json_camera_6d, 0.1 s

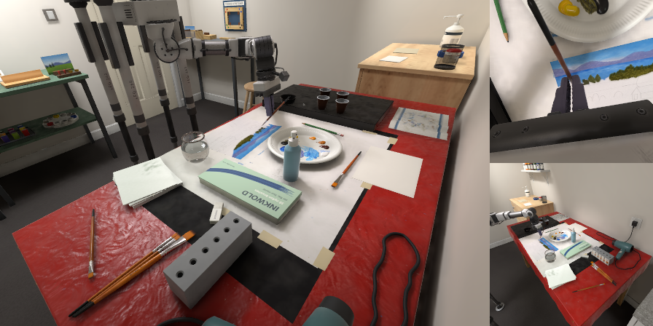R 96 -192 888, 15 87 47, -58 47 -67, 5. Base. Camera 417, -4 -82 -56
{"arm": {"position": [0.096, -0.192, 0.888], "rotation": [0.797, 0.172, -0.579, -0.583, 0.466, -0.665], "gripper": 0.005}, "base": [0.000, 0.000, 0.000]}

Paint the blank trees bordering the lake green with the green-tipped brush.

{"arm": {"position": [0.098, -0.189, 0.888], "rotation": [0.797, 0.175, -0.578, -0.584, 0.466, -0.665], "gripper": 0.000}, "base": [0.000, 0.000, 0.000]}
